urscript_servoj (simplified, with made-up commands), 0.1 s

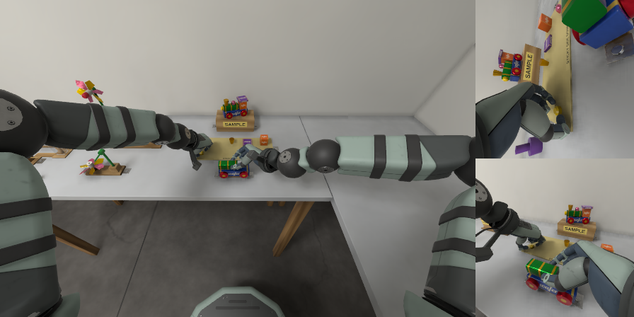R joints 122 37 57 121 19 19 4, 498 12 63, -1 75 -67, 100 1 1, 9, tips 13 24 104, 13 54 105, 6 38 52, -8 36 47. L joints 134 17 31 99 22 2 -56, 598 136 6, 22 26 -94, -76 65 0, 14, tips 14 -21 91, 14 -58 92, 5 -37 63, -8 -34 56. Torso joints 541. Base. Head 0 47. Camera 134 0 474, 68 0 -73, 0 -100 0
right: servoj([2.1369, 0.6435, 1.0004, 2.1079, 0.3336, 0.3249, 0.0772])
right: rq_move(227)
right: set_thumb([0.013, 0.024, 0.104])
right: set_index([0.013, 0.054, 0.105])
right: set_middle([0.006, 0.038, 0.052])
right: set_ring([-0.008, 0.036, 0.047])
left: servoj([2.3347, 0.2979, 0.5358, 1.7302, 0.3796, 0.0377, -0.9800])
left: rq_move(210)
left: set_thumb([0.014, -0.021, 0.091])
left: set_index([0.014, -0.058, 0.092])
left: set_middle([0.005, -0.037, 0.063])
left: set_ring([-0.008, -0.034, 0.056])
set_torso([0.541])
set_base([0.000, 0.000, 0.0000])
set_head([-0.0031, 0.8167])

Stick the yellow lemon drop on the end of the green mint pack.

right: servoj([2.1279, 0.6431, 0.9957, 2.1079, 0.3255, 0.3316, 0.0694])
right: rq_move(255)
right: set_thumb([0.014, 0.039, 0.100])
right: set_index([0.015, 0.039, 0.100])
right: set_middle([0.005, 0.037, 0.053])
left: servoj([2.3278, 0.2991, 0.5323, 1.7312, 0.3751, 0.0451, -0.9826])
left: set_index([0.014, -0.058, 0.091])
